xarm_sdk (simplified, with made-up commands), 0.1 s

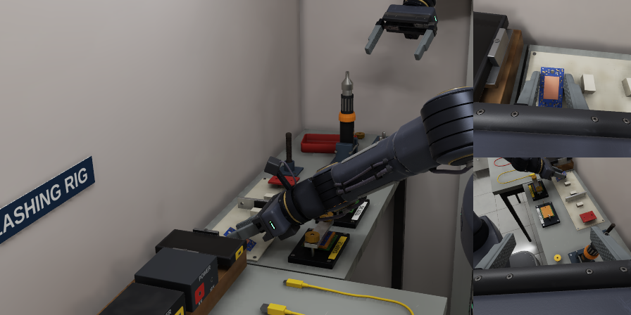R 360 -114 289, 23 78 -59, 96 -27 1, 110. L 554 352 29, 85 -1 -53, 0 -100 1, 34. Camera 69 1428 619, 38 -86 -35, -92 -39 -5
right.set_servo_cartesian([360.2, -113.7, 289.0, 178.7, -53.9, 75.4])
right.set_gripper_position(850)
left.set_servo_cartesian([553.6, 352.2, 29.0, 178.4, -58.3, 1.3])
left.set_gripper_position(265)

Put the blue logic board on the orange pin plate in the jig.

right.set_servo_cartesian([360.0, -113.7, 289.1, 178.6, -53.9, 75.5])
left.set_servo_cartesian([553.5, 352.5, 32.4, 178.3, -58.2, 1.3])
left.set_gripper_position(227)
